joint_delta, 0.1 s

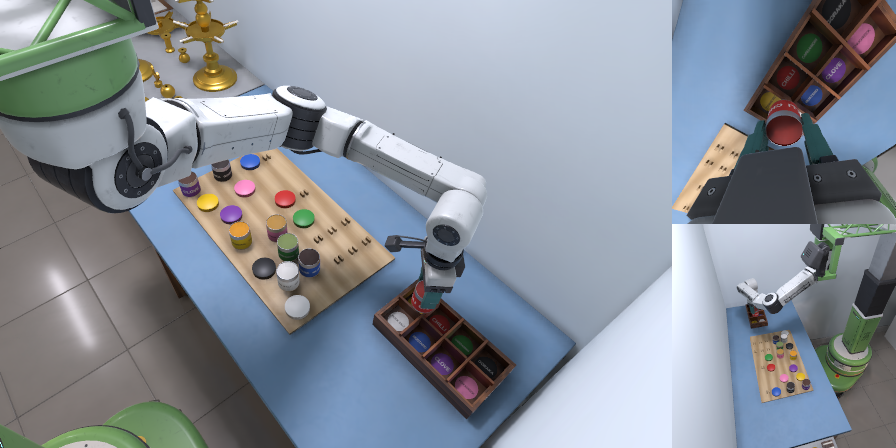R joints -21 65 96 87 -65 -84 -27, 740 -228 134, -1 1 -100, -67 -74 0, 49. Torso joints 554. Base. Camera 279 -462 935, 42 47 -78, 77 -64 3

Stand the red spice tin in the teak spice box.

R561506475436492506520491
